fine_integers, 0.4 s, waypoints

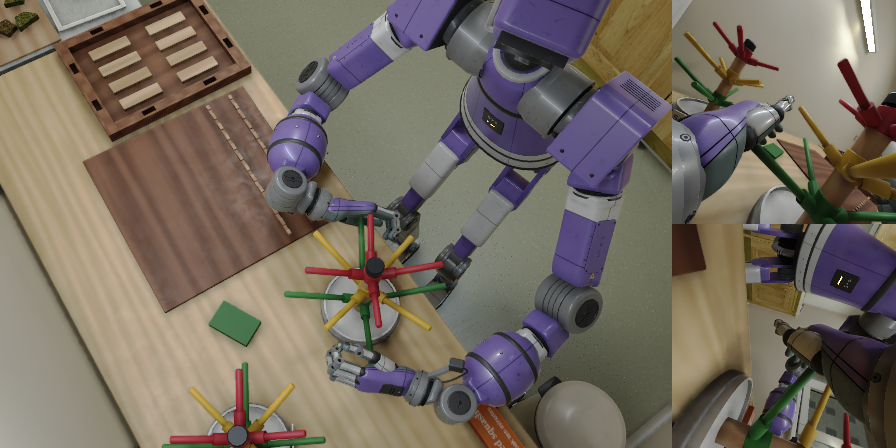R 385 18 86, 17 91 -38, -98 19 1, 0, tips 64 95 79, 23 80 105, 4 84 111, -13 78 106. L 552 109 112, -21 -95 -23, -91 28 -31, 0, tips 65 -96 80, 23 -81 105, 5 -84 111, -13 -78 106. Base. Camera 817 237 1266, -32 -25 -92, -72 69 6
38539,1763,8559,-13152,16052,8989,0,6399,9545,7939,2303,8018,10484,446,8400,11096,-1323,7849,10591,55175,10874,11192,9690,-17135,11589,0,6452,-9558,7970,2313,-8073,10464,454,-8402,11069,-1328,-7826,10563,0,0,0

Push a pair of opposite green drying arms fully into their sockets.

39649,3194,7759,-13154,16055,8977,0,6416,9631,7927,2259,8022,10517,442,8473,11171,-1325,7820,10585,54066,9443,10592,9522,-17171,11498,0,6441,-9562,7908,2353,-8047,10462,448,-8478,11134,-1348,-7814,10608,-41,-20,-4
